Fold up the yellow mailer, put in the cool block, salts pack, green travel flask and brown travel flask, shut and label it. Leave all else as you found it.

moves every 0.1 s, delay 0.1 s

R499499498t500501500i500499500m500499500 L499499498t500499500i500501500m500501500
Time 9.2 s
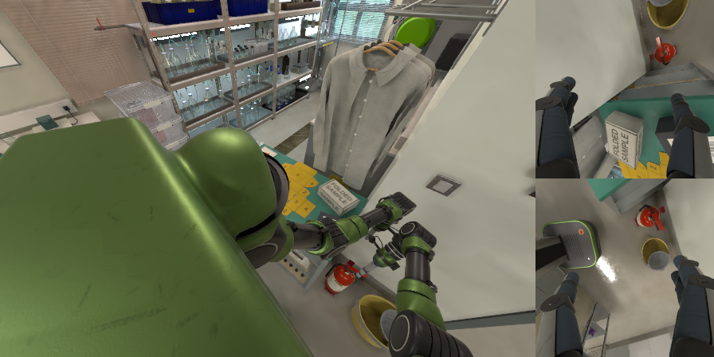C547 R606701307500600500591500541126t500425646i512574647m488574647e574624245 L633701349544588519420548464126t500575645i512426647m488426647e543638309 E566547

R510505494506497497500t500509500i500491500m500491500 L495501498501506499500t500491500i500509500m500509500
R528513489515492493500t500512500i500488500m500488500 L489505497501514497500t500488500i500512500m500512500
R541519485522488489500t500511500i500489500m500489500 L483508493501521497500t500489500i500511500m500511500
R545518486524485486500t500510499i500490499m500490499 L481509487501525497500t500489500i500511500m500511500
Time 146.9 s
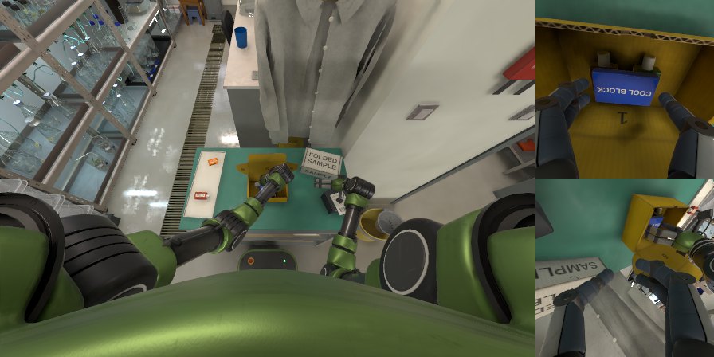C563 R561701343435565540424445466030t500476646i512523647m488523647e549657235 L498730350500598517400501498097t500557645i512443647m488444646e466649275 E500563

L488463494504501494500
L476459489508503488500
L474465488509503488500
L482479491
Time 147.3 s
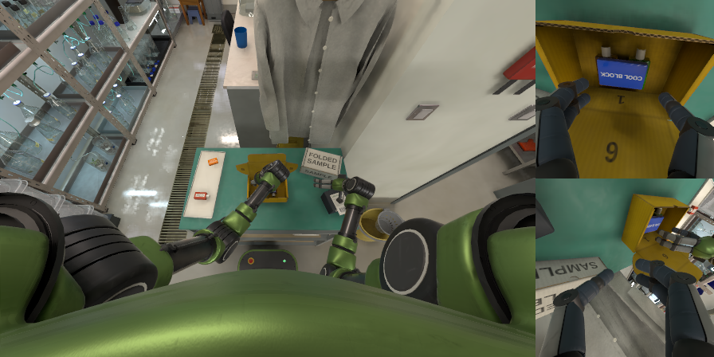C563 R561702342435565540424445466030t500476646i512523647m488523647e549657235 L494717348509597523400510500097t500557645i512443647m488444646e458653266 E500563

hold
hold
hold
R500500500
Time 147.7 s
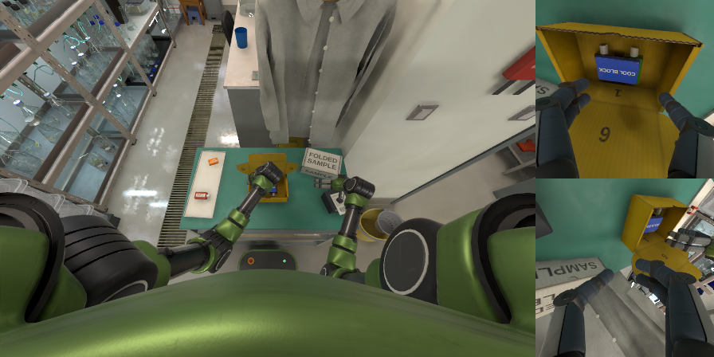C563 R562701343435565540424445466030t500476646i512523647m488523647e550657235 L491714347514596526401514502097t500557645i512443647m488444646e454655260 E500563

hold
hold
L499499497
hold
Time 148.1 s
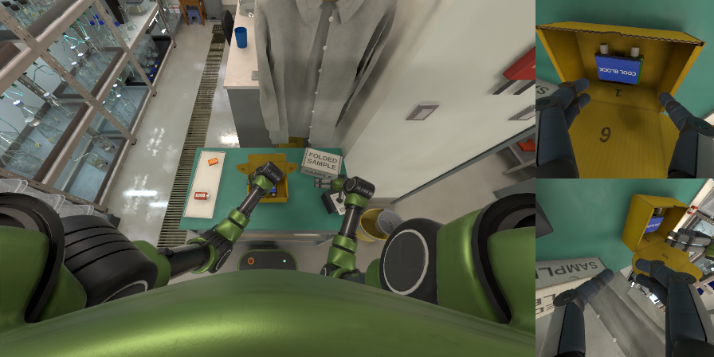C563 R561701343435565540424445466030t500476646i512523647m488523647e549657235 L491714347513596526401513502097t500557645i512443647m488444646e453655260 E500563

hold
hold
hold
L499499499t500504501i500497501m500497501
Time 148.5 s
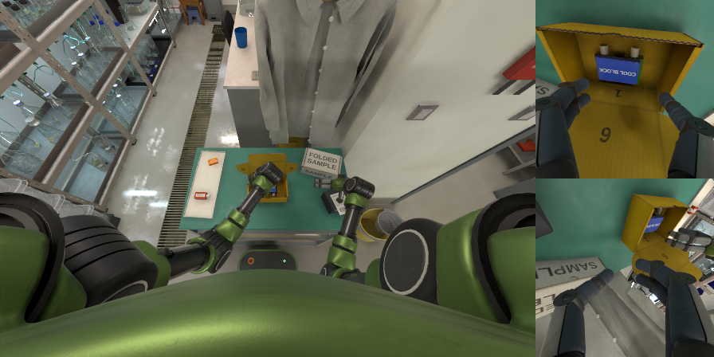C563 R561702343435565540424445466030t500476646i512523647m488523647e549657235 L491714347513596526401513502097t500557645i512443647m488444646e453655260 E500563

Lt500509501i500491501m500491501
Lt500511501i500486500m500489501
Lt500511500i500487499m500488500
Lt500509499m500491499
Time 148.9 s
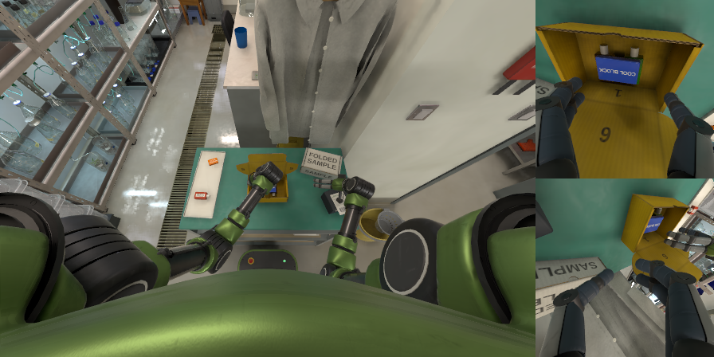C563 R561701343435565540424445466030t500476646i512523647m488523647e549657235 L491714347513596526401513502118t500568646i512432647m488433647e453655260 E500563

Lt500506499
Li500499500
hold
L496499500500502500500t500495500i500506500m500505500
L480498504499507501500t500488500i500513500m500512500
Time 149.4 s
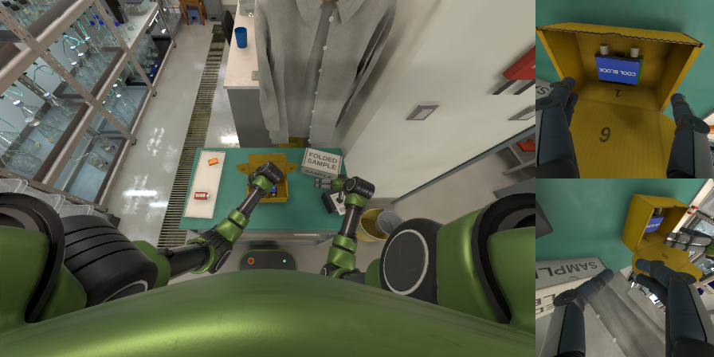C563 R561702343435565540424445466030t500476646i512523647m488523647e549657235 L491714347513596526401513502126t500575645i512426646m488427647e453655260 E500563

L462498509499512502500t500488500i500512500m500512500
L447497513498516504500t500489500i500511500m500511500
L440497515498519504500t500489500i500512500m500511500
L437496516498520505500t500489500i500512500m500511500
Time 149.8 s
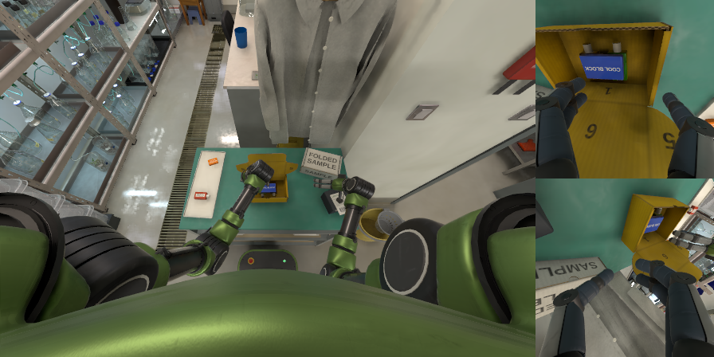C563 R561702343435565540424445466030t500476646i512523647m488523647e549657235 L480713350514596523402511514105t500562646i512440647m488440647e450656258 E500563

L437496518499521505500t500489500i500512500m500511500
L439496521499521505500t500489498i500512495m500511497
L440497525499521505500t500489494i500512491m500511493
L443497530499520505500t500488488i500512486m500512487
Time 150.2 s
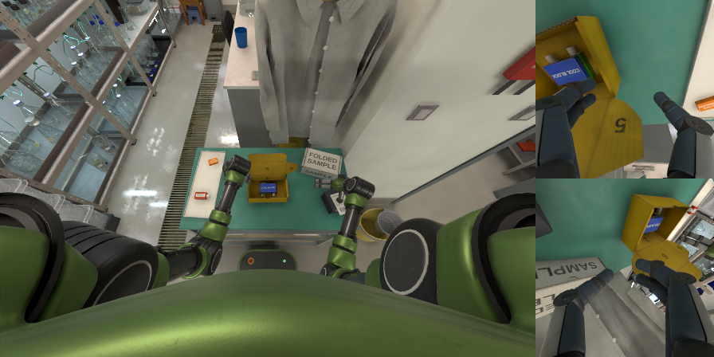C563 R562701343435565540424445466030t500476646i512523647m488523647e549657235 L459712356515598516408507538077t500548645i512455646m488454646e446656257 E500563

L445497535499520505500i500504493m500505493
L449497539499521505500i500503494m500504493
L451497542499521506500t500499500i500500499m500500499
L452497543499521506500t500497500i500503498m500503499
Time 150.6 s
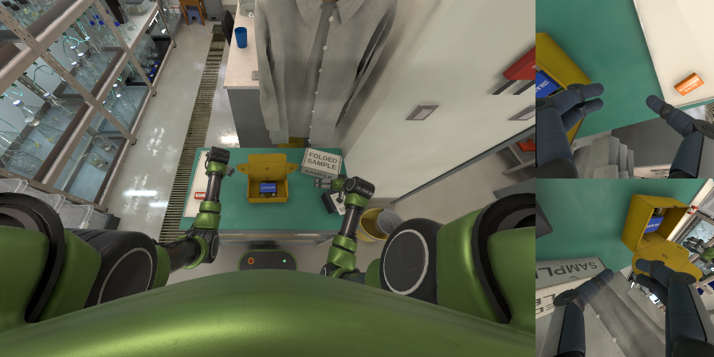C563 R562701343435565540424445466030t500476646i512523647m488523647e549657235 L439712369513599511421504561054t500536634i512466634m488465636e443655265 E500563

L453497544498520505500t500498498i500499500m500500499
L453497544498520505500t500496498i500502499m500503499
L455496542499520505500t500494498i500504499m500505499
L461497536499517504500t500492497i500507498m500506498
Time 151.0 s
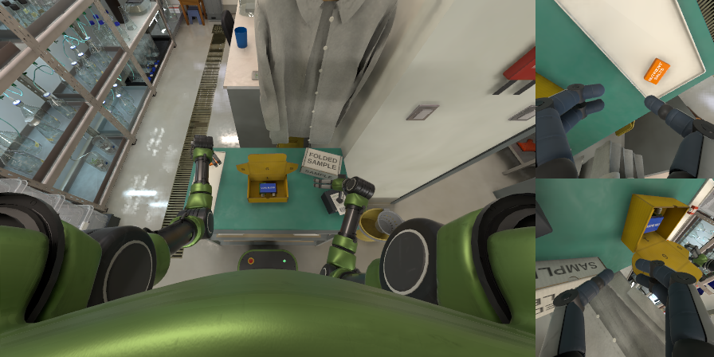C563 R562701343435565540424445466030t500476646i512523647m488523647e549657235 L422711385509599505439502579050t500534633i512467633m488467634e438649282 E500563

L469497528500514503500t500501500i500499500m500499500
L481498516500508502500t500500498i500500499m500501498
L492498506t500506499i500496500m500496499
Lt500504499i500497500
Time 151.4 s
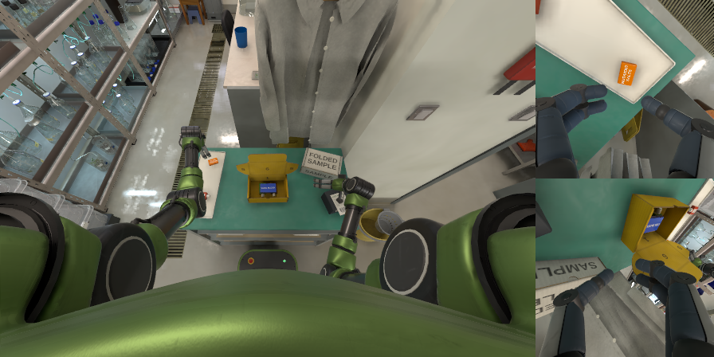C563 R562701342435565540424445466030t500476646i512523647m488523647e550657234 L410710396506600502454501589044t500530632i512470632m488470633e432641294 E500563

hold
Lm500499500
hold
hold
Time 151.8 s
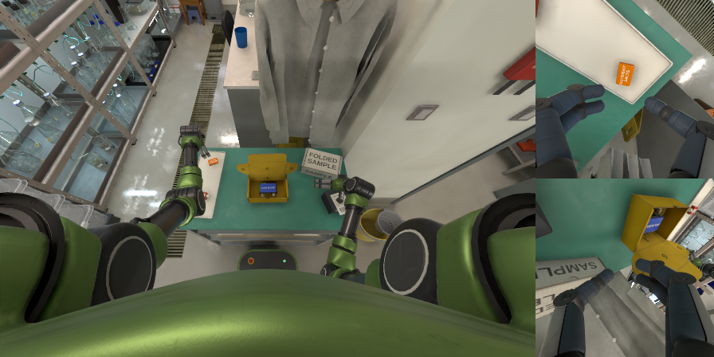C563 R562701342435565540424445466030t500476646i512523647m488523647e549657235 L409710396505600503454500589050t500534631i512467632m488467632e432641295 E500563

L501499500
L501499500
hold
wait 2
R500499499 L500502499
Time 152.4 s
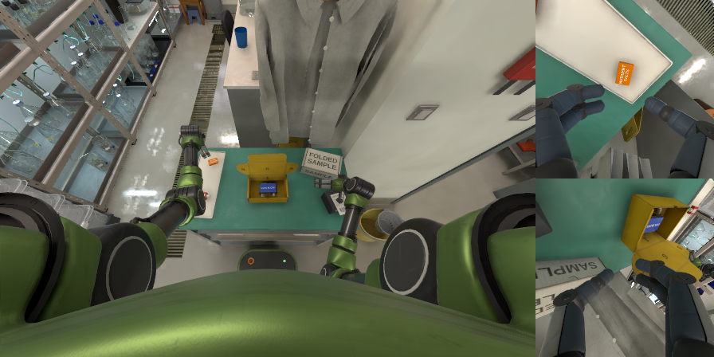C563 R562701342435565540424445466030t500476646i512523647m488523647e549657235 L410710396505600503454500589050t500534631i512467632m488467632e432641295 E500563

Re501507501 L500506499e500506501
R500498499e501512501 L500510499e500511501
Re501517502 L500514498e500517501
Re501519502 L500517499e500518501
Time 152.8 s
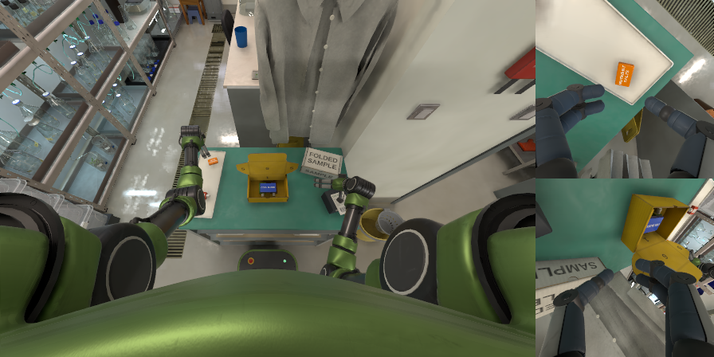C563 R562700342435565540424445466030t500476646i512523647m488523647e549657235 L410711397505600503454500589050t500534631i512467632m488467632e432641295 E500563

Re501522503 L501520499e500521501
Re502524504 L501522499e500522501
Re502524504 L500522499e500523501
Re502524505 L500522499e500522501
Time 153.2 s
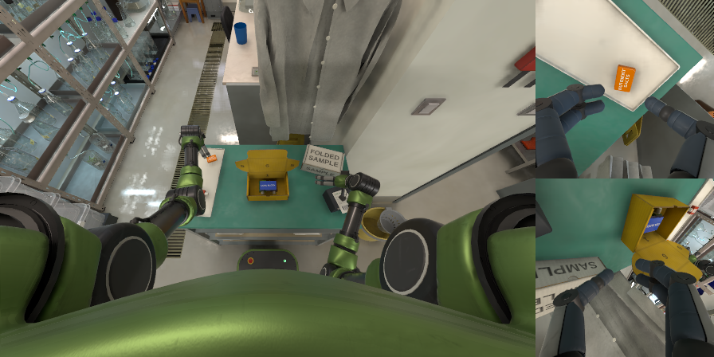C563 R562692342435565540424445466030t500476646i512523647m488523647e550657235 L410710396505600503454500589050t500534631i512467632m488467632e432641295 E500563

R500500499e502522505 L500520499e500521501
Re502519505 L500518499e500518501
Re502516504 L500514499e500514501
L500510499e500510501
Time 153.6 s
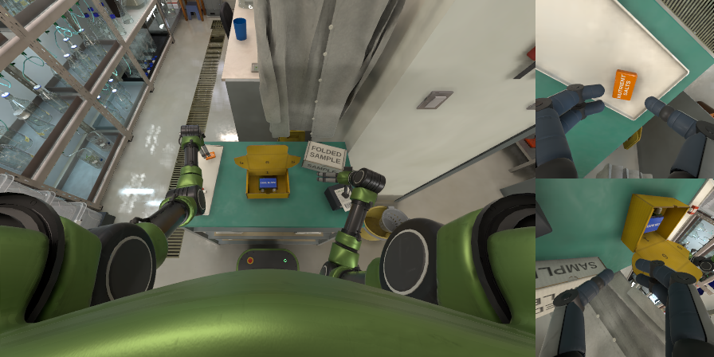C563 R562684342435565540424445466030t500476646i512523647m488523647e550657236 L410710396505600503454500589050t500534631i512467632m488467632e432641295 E500563

L500505499
hold
hold
hold
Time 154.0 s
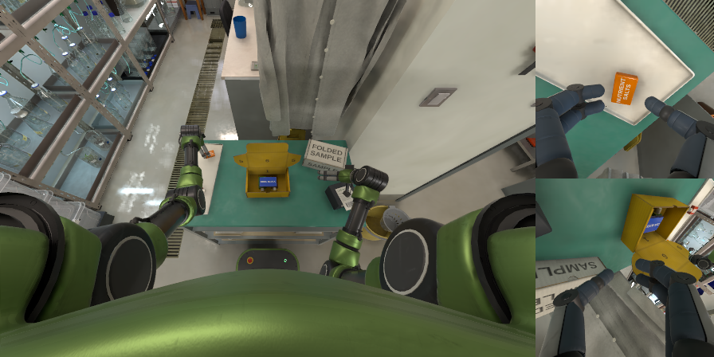C563 R562681342435565540424445466030t500476646i512523647m488523647e551657237 L410710396505600503454500589050t500534631i512467632m488467632e432641295 E500563

L506510502500501501500
L510521505500502501500
L510526504
L505524502
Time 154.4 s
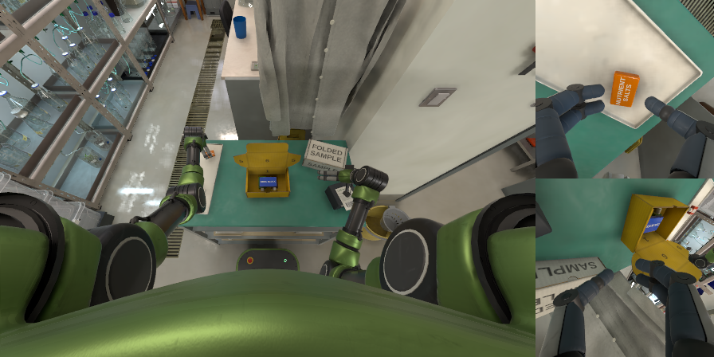C563 R562681343435565540424445466030t500476646i512523647m488523647e551657237 L412715398505600502455500590050t500534631i512467632m488467632e433640297 E500563

L502518500
L500514498
L500507498
hold
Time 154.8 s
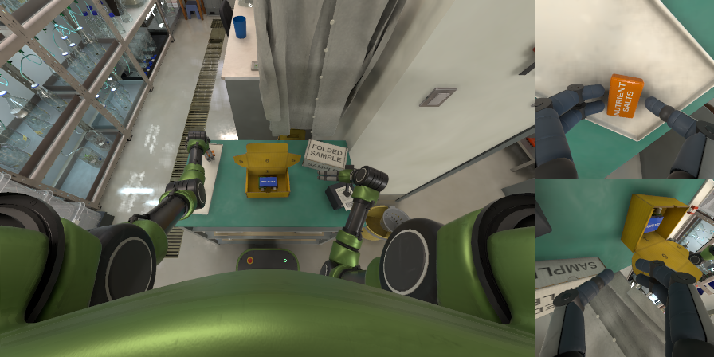C563 R562681342435565540424445466030t500476646i512523647m488523647e551657237 L413722398505600502456500590050t500534631i512467632m488467632e432638300 E500563

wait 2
Lt500495499i500505499m500505499
L500500499
hold
Lt500495500i500505500m500506500
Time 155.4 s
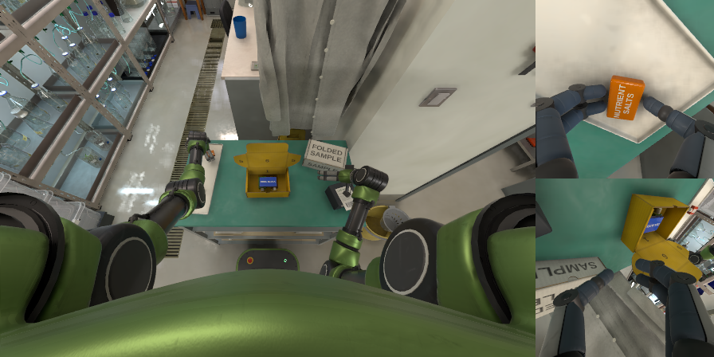C563 R562681342435565540424445466030t500476646i512523647m488523647e551657237 L413722398504600502456500590044t500531630i512470631m488470631e432637300 E500563

L500499499t500495500i500505500m500505500
Lt500495500i500505500m500506500
Lt500495500i500505500m500506500
Lt500495500i500505500m500506500
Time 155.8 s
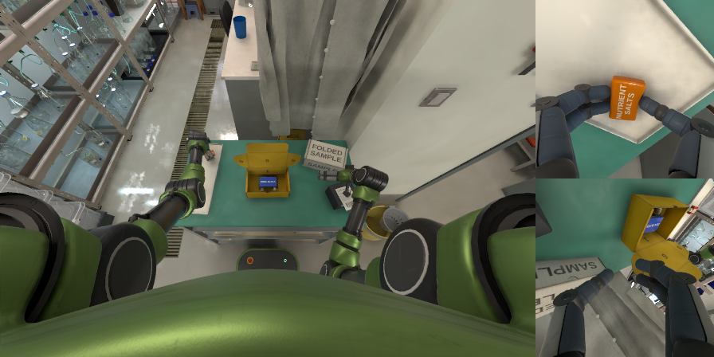C563 R562681342435565540424445466030t500476646i512523647m488523647e551657237 L412722398504600502456500590034t500526630i512475631m488475631e432637301 E500563

Lt500494499i500505499m500506499
Lt500494499i500506499m500506499
Lt500494499m500506499
Lt500494499i500505500m500506499
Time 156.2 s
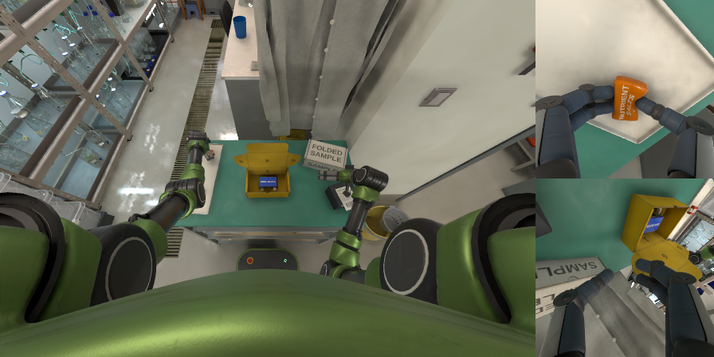C563 R562681342435565540424445466030t500476646i512523647m488523647e551657237 L412722398504600502456500590024t500521630i512480631m488480631e432637301 E500563

Lt500494499i500505500m500506499
Lt500494500i500505500m500506500
Lt500500499i500506500m500506500
Lt500501499i500506499m500506499
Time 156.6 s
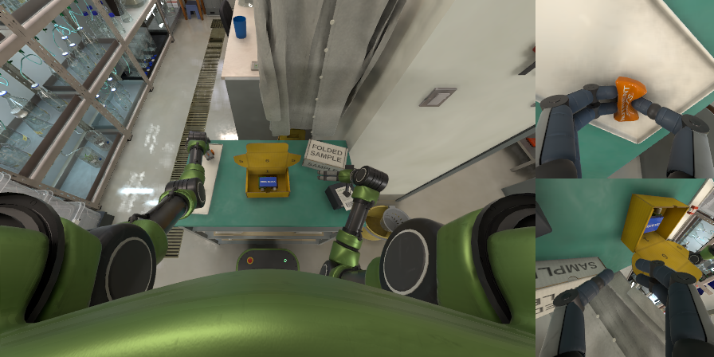C563 R562681342435565540424445466030t500476646i512523647m488523647e551657237 L412722398504600502456500590016t500517630i512484631m488485631e432637301 E500563

Li500506499m500507499
Li500506499m500507498
Lt500499499i500506499m500507498
Li500506499m500507498
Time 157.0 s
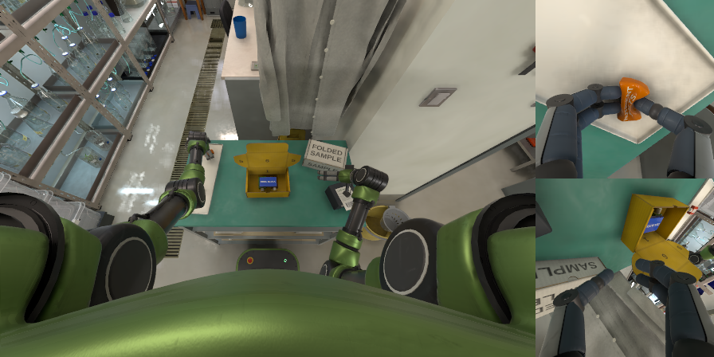C563 R562681342435565540424445466030t500476646i512523647m488523647e551657237 L412722398504600502456500590014t500520630i512488631m488489632e432637301 E500563

Li500506499
Lt500498499i500506499m500506499
Lt500498499i500507499m500506499
Lt500498499i500507499m500502499
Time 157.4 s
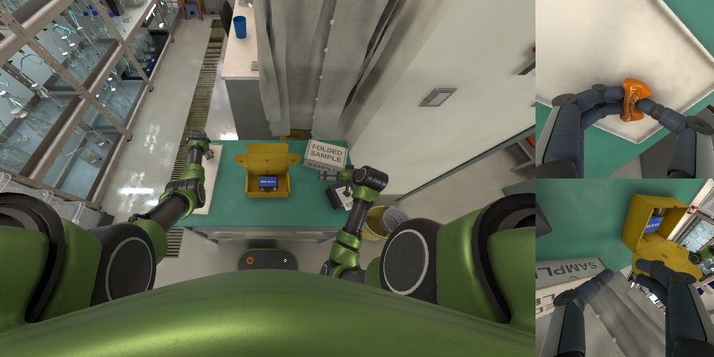C563 R562681342435565540424445466030t500476646i512523647m488523647e551657237 L412722398504600502456500590012t500522630i512492632m488493632e432637301 E500563

Lt500496498i500503498m500503498
hold
hold
hold
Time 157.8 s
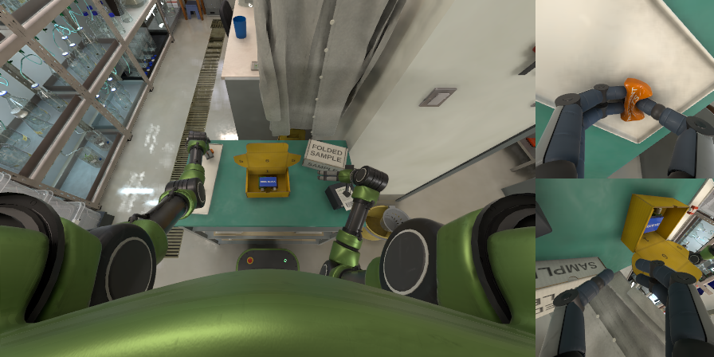C563 R562681342435565540424445466030t500476646i512523647m488523647e551657237 L412722398504600502456500590012t500522630i512494632m488493632e432637301 E500563

L500500499
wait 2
L500500499
hold
R500500499
hold
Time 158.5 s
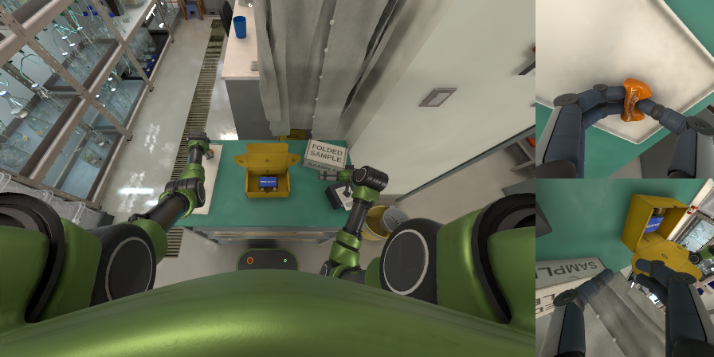C563 R562681342435565540424445466030t500476646i512523647m488523647e551657237 L412723398504600503456500590012t500522630i512493632m488494632e432637301 E500563

hold
R500500499 L500498499
Re500495500 L500495499e500494502
Re499490498 L500489499e500489502
Re499484497 L500483499e500483502
Re499481497 L501480498e500479502
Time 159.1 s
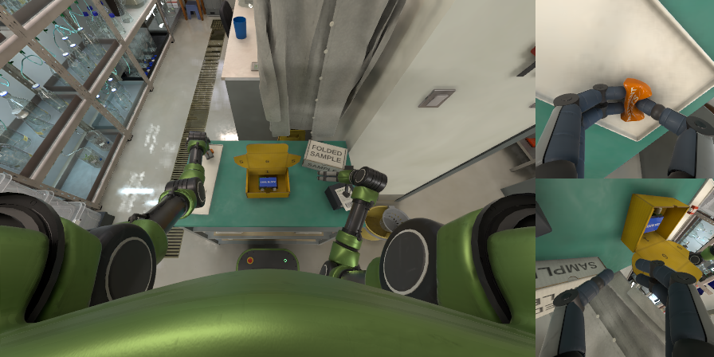C563 R562683342435565540424445466030t500476646i512523647m488523647e550658237 L412723398504600502456500590012t500522630i512493632m488494632e432638301 E500563

Re499479497 L501479498e500478502
Re499480498 L501480498e500479502
Re499484498 L500483499e500482503
R500499499 L500488499e500487503
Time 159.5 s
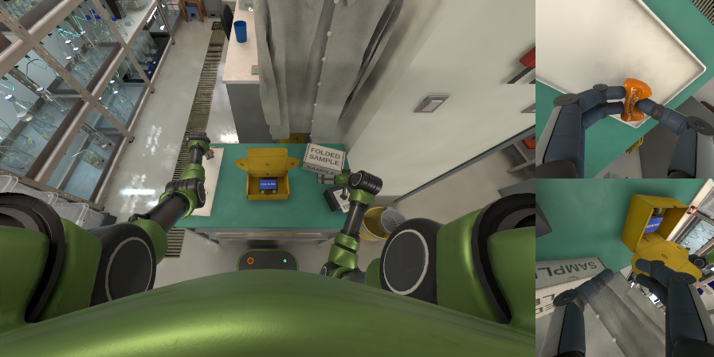C563 R562691342435565540424445466030t500476646i512523647m488523647e550658236 L413723398504600502456500590012t500522630i512493632m488494632e432638301 E500563

R500499499
hold
hold
hold
L511494484501495499500
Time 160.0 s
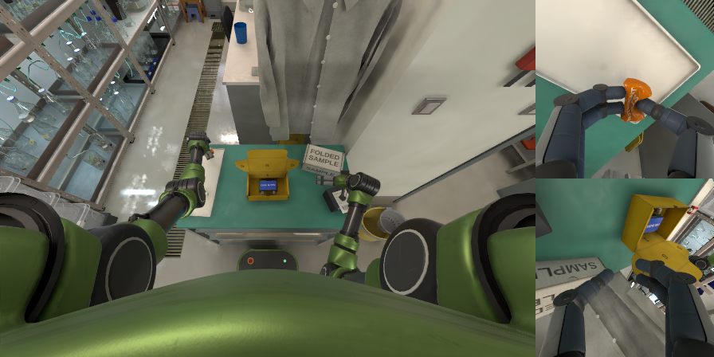C563 R562693342435565540424445466030t500476646i512523647m488523647e550657235 L413723398504600502456500590012t500522630i512493632m488494632e432637301 E500563

L523489469502489498500
L534486457502484496500
L538483453502482496500
L539483452502482496500
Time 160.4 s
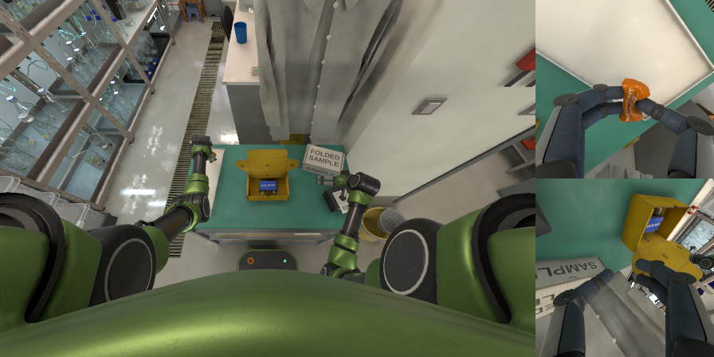C563 R562693342435565540424445466030t500476646i512523647m488523647e550657235 L419720390506600505446499584012t500522630i512493632m488494632e437646288 E500563

L539484453502482496500
L539485454502482495500
L539485454502482495500
L540485455502482495500
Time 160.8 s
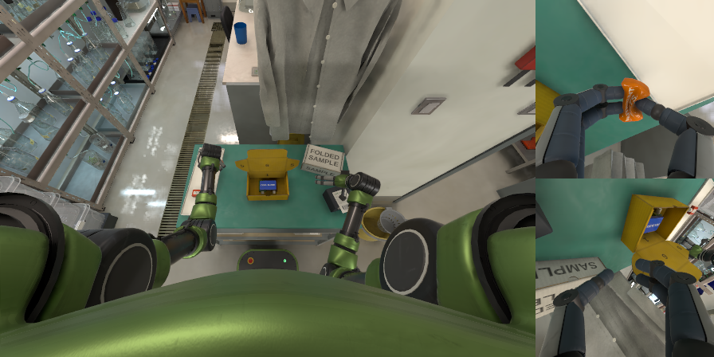C563 R561693343435565540424445466030t500476646i512523647m488523647e550657236 L433714374510599510429500570012t500522630i512493632m488494632e442654269 E500563

L542485456502482495500
L546487459502482495500
L550489464502482495500
L554492472502482496500
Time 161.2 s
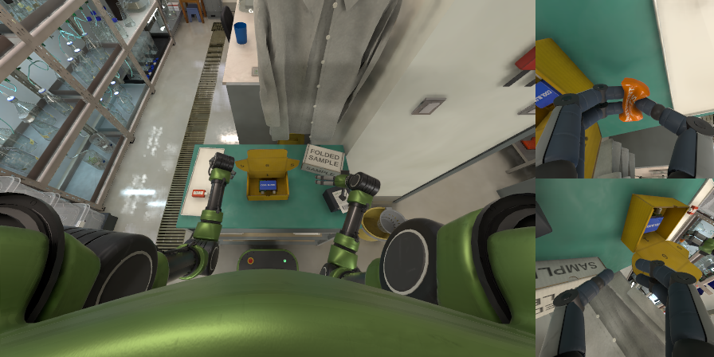C563 R561693343435565540424445466030t500476646i512523647m488523647e550657236 L448709358513598516415503552012t500522630i512493632m488494632e444657254 E500563

L558495480501482496500
L560498487501482495500
L562499492502482495500
L562500495502482495500
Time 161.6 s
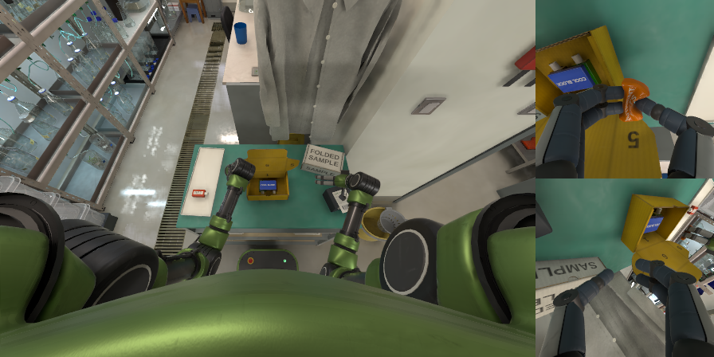C563 R561693343435565540424445466030t500476646i512523647m488523647e550657236 L468707350513597522405506532012t500522630i512493632m488494632e446657252 E500563

L562500496502482495500
L558499496502484495500
L550499497501486496500
L532499497501491497500
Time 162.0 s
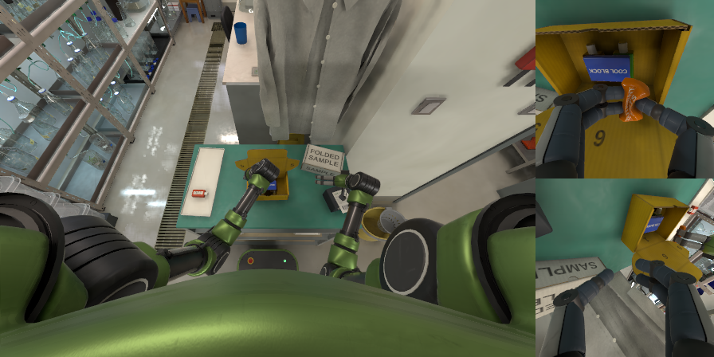C563 R561693343435565540424445466030t500476646i512523647m488523647e549657236 L490707349513595528401511511012t500522630i512493632m488494632e453656259 E500563

L515499498
L503499499500499499500
hold
hold
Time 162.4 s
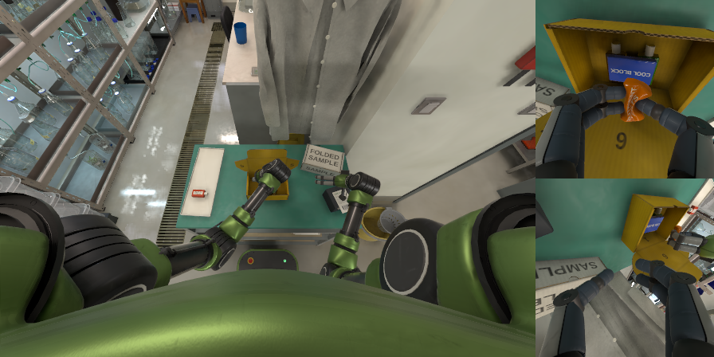C563 R561693343435565540424445466030t500476646i512523647m488523647e549657235 L498707348513595530401513503012t500522630i512493632m488494632e456654262 E500563

L499500499
hold
L499500499
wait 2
L499514502495499502500
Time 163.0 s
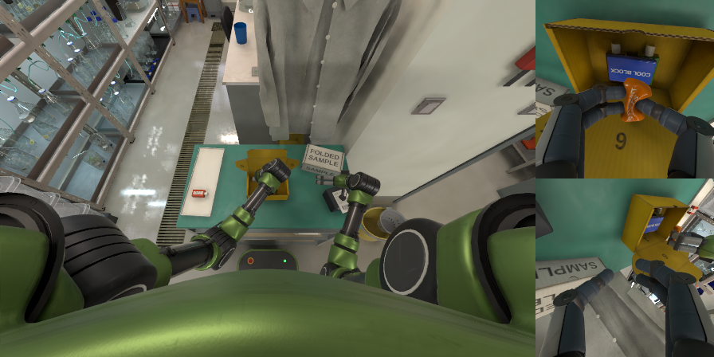C563 R561693343435565540424445466030t500476646i512523647m488523647e549657236 L498707348513595529401513503012t500522630i512493632m488494632e456654262 E500563

L499527505491499505500
L500535506488498506500
L501533504487499507500
L501526501487499507500
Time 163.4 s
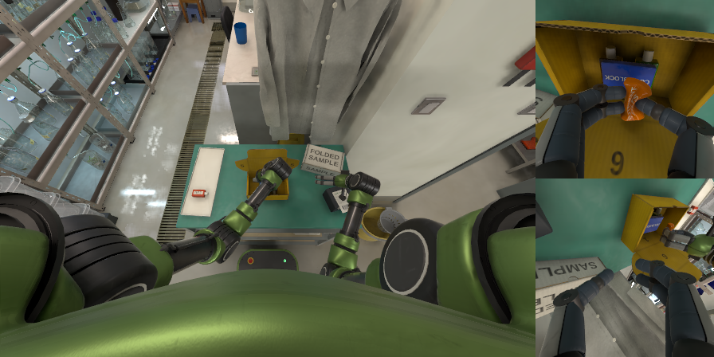C563 R561693343435565540424445466030t500476646i512523647m488523647e550657236 L498715350509597521400509500012t500522630i512493632m488494632e460652268 E500563

L500520500488499507500
L499513499492499504500
L499509498496499502500
L499505498
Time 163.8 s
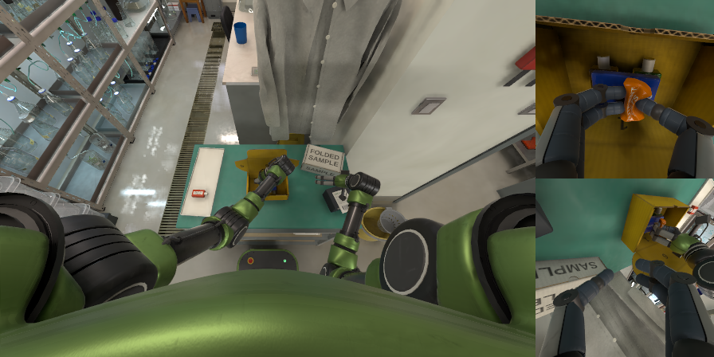C563 R561693343435565540424445466030t500476646i512523647m488523647e549657235 L498724350500600507400500498012t500522630i512493632m488494632e467647278 E500563

hold
hold
hold
Rt500493500i500507500m500507500 Lt500497499i500501499m500501498
Lt500501499i500492499m500492499
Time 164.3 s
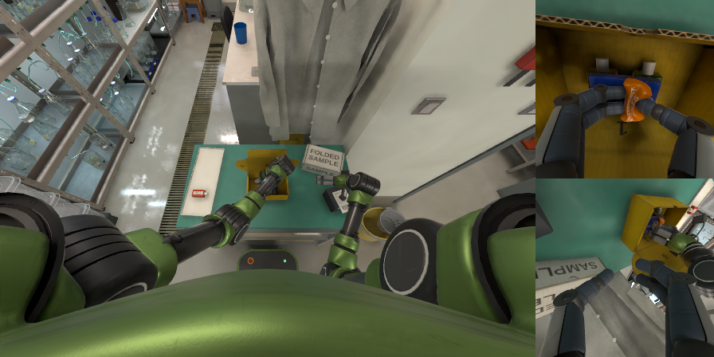C563 R561693343435565540424445466030t500476646i512523647m488523647e549657235 L498725350500600505400500498012t500522630i512493632m488494632e467647279 E500563

Rm500506500 L499499499t500505500i500483499m500483499
Lt500506500i500483499m500483499
Li500485499m500485498
Li500493500m500492499
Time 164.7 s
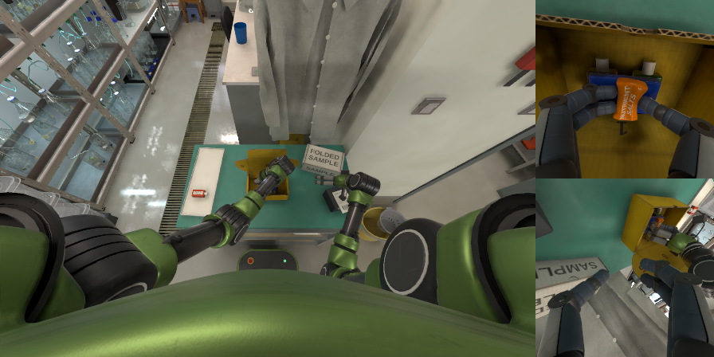C563 R561693343435565540424445466044t500469646i512530647m488529647e549657235 L498725350500600505400500498030t500526630i512480631m488480631e467647279 E500563

Lm500497500
hold
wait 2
R493496501499504503500 L499496499
R481490504497512509500 L499492499
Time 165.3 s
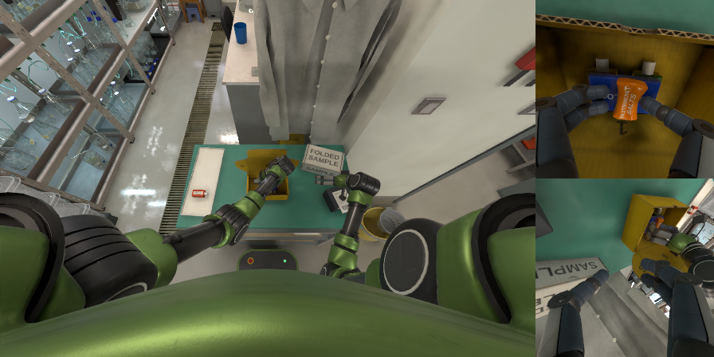C563 R561693343435564540424445466044t500469646i512530647m488530647e549657235 L498725350500600505400500498039t500528630i512473631m488473631e467647279 E500563

R469485506495519514500 L499485499
R462481508493524516500 L499475499
R460479509493526517500 L492470498
R459479509493528516500 L479471497
